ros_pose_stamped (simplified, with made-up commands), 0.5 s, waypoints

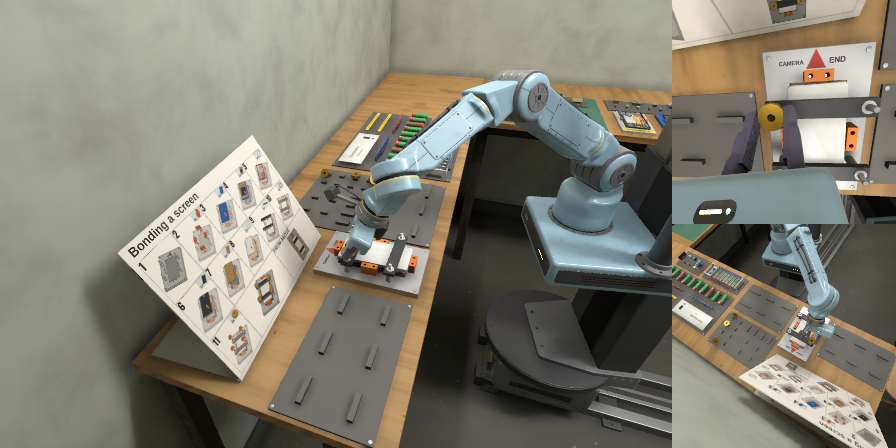R 677 370 77, 46 -3 -89, -6 -100 0, 27. Base. Camera 582 1012 619, 15 -79 -60, -99 -17 -3
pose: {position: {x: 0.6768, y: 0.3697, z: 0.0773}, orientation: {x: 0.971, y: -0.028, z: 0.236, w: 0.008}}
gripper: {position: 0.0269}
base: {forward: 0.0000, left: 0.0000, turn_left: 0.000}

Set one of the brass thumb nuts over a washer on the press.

pose: {position: {x: 0.6773, y: 0.3696, z: 0.0701}, orientation: {x: 0.971, y: -0.028, z: 0.236, w: 0.008}}
gripper: {position: 0.0204}
base: {forward: 0.0001, left: 0.0000, turn_left: 0.000}
